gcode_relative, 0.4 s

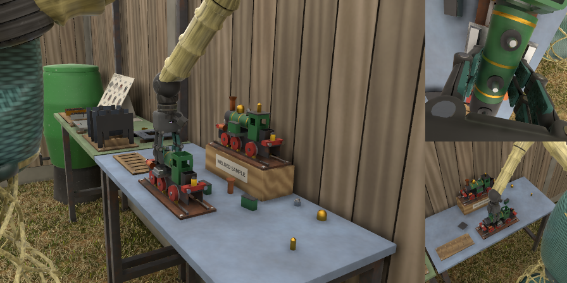R 591 -9 124, 0 0 -100, -96 28 0, 47. Base. Camera -166 -903 484, 71 65 -26, 68 -73 2

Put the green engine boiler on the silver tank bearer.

G91 G1 X-0.4 Y-0.1 Z-1.8 A0.1 B0.0 C0.0 S57.5
